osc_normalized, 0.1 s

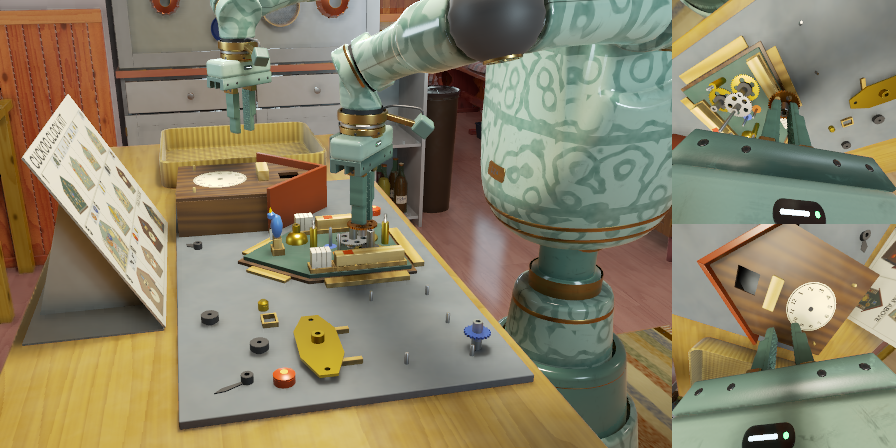R 539 -249 175, 0 0 -100, 83 56 0, 21. L 401 100 117, 0 1 -100, 63 77 0, 11. Base. Camera 641 1027 475, -20 -91 -36, -98 21 -1

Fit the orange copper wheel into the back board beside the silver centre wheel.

[0.000, 0.000, 0.000, 0.000, 0.000, 0.000, 0.61, 0.026, -0.120, 0.018, 0.000, 0.000, 0.000, 1.00, 0.000, 0.000, 0.000]
